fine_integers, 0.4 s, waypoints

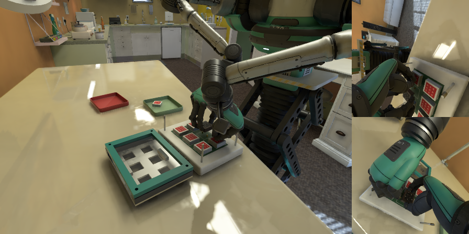R 396 -5 72, 0 0 -100, 100 -1 0, 31, tips 14 26 124, 24 71 125, 7 71 124, -10 42 56, -22 42 51. L 399 49 59, -2 -52 -85, 85 -45 25, 0, tips 13 -42 124, 24 -46 123, 6 -52 124, -9 -41 60, -21 -41 55. Base. Camera 780 372 380, -51 -72 -47, -82 58 1
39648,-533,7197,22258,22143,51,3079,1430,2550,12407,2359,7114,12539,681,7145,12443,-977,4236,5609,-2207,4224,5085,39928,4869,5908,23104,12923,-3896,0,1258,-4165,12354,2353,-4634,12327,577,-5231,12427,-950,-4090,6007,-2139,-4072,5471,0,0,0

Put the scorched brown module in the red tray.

39803,-547,8057,22280,22148,13,1580,2103,7235,9849,2077,4263,11455,538,4800,11444,-985,4254,5593,-2149,4146,5150,40100,4973,5293,23098,12902,-3934,0,1307,-4542,12244,2558,-5133,12535,592,-5240,12420,-957,-4098,5992,-2109,-4073,5489,-6,-6,0
